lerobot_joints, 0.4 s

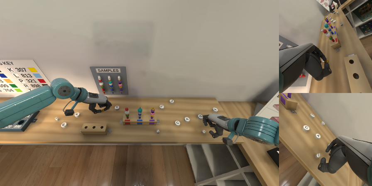R joints 26 83 -53 125 34 -41 53, 393 -345 32, 0 0 -100, 99 17 0, 14, tips 17 26 106, 17 68 108, 7 44 74. L joints 59 54 -65 104 82 -55 -22, 471 191 77, 0 0 -100, -45 89 0, 2, tips 18 -34 106, 18 -58 108, 6 -43 66. Torso joints 350. Base. Head 0 45. Camera 135 0 549, 71 0 -71, 0 -100 0
{"right_j1.pos": 26.5, "right_j2.pos": 82.8, "right_j3.pos": -53.0, "right_j4.pos": 124.9, "right_j5.pos": 34.0, "right_j6.pos": -41.3, "right_j7.pos": 53.0, "right_grip.pos": 15, "right_thumb_x.pos": 17.5, "right_thumb_y.pos": 26.5, "right_thumb_z.pos": 106.4, "right_index_x.pos": 17.2, "right_index_y.pos": 67.8, "right_index_z.pos": 107.6, "right_middle_x.pos": 6.6, "right_middle_y.pos": 43.7, "right_middle_z.pos": 73.8, "left_j1.pos": 59.5, "left_j2.pos": 53.9, "left_j3.pos": -64.8, "left_j4.pos": 103.7, "left_j5.pos": 82.0, "left_j6.pos": -55.0, "left_j7.pos": -22.2, "left_grip.pos": 2, "left_thumb_x.pos": 17.6, "left_thumb_y.pos": -33.5, "left_thumb_z.pos": 106.0, "left_index_x.pos": 18.3, "left_index_y.pos": -58.1, "left_index_z.pos": 107.6, "left_middle_x.pos": 6.3, "left_middle_y.pos": -43.4, "left_middle_z.pos": 66.5, "t1.pos": 350.3, "forward.pos": 0.0, "left.pos": 0.0, "turn_left.pos": 0.0, "pan.pos": 0.0, "tilt.pos": 45.0}

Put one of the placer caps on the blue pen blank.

{"right_j1.pos": 26.4, "right_j2.pos": 82.7, "right_j3.pos": -53.0, "right_j4.pos": 124.8, "right_j5.pos": 34.0, "right_j6.pos": -41.3, "right_j7.pos": 53.0, "right_grip.pos": 15, "right_thumb_x.pos": 17.5, "right_thumb_y.pos": 26.5, "right_thumb_z.pos": 106.4, "right_index_x.pos": 17.1, "right_index_y.pos": 67.8, "right_index_z.pos": 107.5, "right_middle_x.pos": 6.6, "right_middle_y.pos": 43.7, "right_middle_z.pos": 74.0, "left_j1.pos": 67.5, "left_j2.pos": 45.2, "left_j3.pos": -63.5, "left_j4.pos": 100.8, "left_j5.pos": 90.9, "left_j6.pos": -67.2, "left_j7.pos": -32.3, "left_grip.pos": 0, "left_thumb_x.pos": 17.7, "left_thumb_y.pos": -37.7, "left_thumb_z.pos": 103.7, "left_index_x.pos": 19.1, "left_index_y.pos": -52.8, "left_index_z.pos": 104.9, "left_middle_x.pos": 6.3, "left_middle_y.pos": -44.4, "left_middle_z.pos": 63.0, "t1.pos": 350.3, "forward.pos": -0.1, "left.pos": 0.0, "turn_left.pos": 0.0, "pan.pos": 0.0, "tilt.pos": 45.0}
